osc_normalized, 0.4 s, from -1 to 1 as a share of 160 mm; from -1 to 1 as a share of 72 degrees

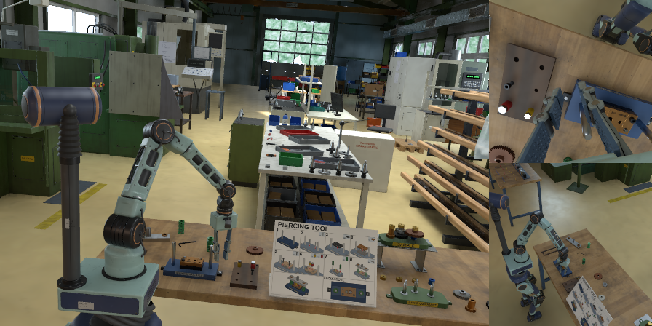R 317 -310 121, 0 0 -100, -52 85 0, 29. Base. Camera -1326 -420 906, 97 3 -23, 5 -100 8

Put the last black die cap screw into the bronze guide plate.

[0.150, -0.476, -0.070, 0.001, 0.004, 0.459, 0.54, 0.000, 0.000, 0.000]
